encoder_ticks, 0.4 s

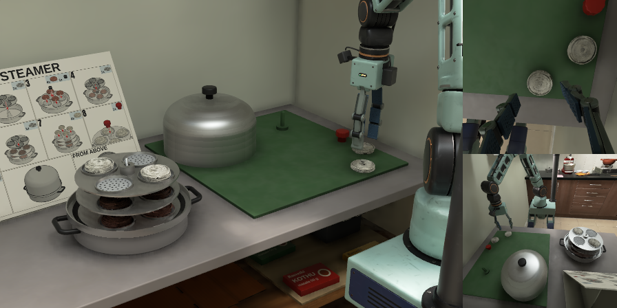R joints 45 22 19 106 -8 54 -42, 431 -225 91, 0 1 -100, 32 -95 -1, 72. Torso joints 212. Base. Camera -507 824 636, 75 -54 -40, -58 -81 0
2560,2294,2261,3251,1961,2667,1574,72,212,0,0,2048

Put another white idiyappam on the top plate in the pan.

2553,2306,2256,3265,1952,2637,1584,72,212,0,0,2048
